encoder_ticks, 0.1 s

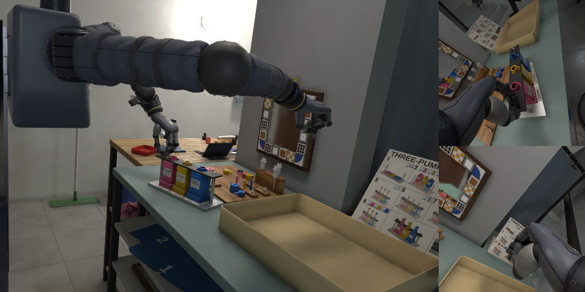R joints 95 62 -99 96 41 -40 62, 688 -332 295, 43 1 -90, 90 -1 43, 0, tips 21 44 80, 18 47 124, 6 44 75, -10 40 66, -22 39 60. L joints 112 44 -141 125 45 -23 57, 432 120 132, -1 0 -100, -62 79 0, 19, tips 15 -29 125, 24 -63 126, 6 -63 125, -10 -42 56, -22 -42 51. Torso joints 788. Base. Camera -91 -1023 456, 54 81 -22, 84 -53 12
3130,2749,924,3144,2513,1594,2749,0,21,44,80,18,47,124,6,44,75,-10,40,66,-22,39,60,3326,2548,447,3473,2555,1787,2691,19,15,-29,125,24,-63,126,6,-63,125,-10,-42,56,-22,-42,51,788,0,0,2048

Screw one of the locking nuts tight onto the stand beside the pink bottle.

3130,2749,924,3144,2513,1594,2749,0,21,44,80,18,48,125,6,44,75,-10,40,66,-23,38,60,3222,2590,571,3518,2469,1583,2866,24,15,-26,125,24,-66,126,6,-66,125,-10,-42,56,-22,-42,51,788,0,0,2048
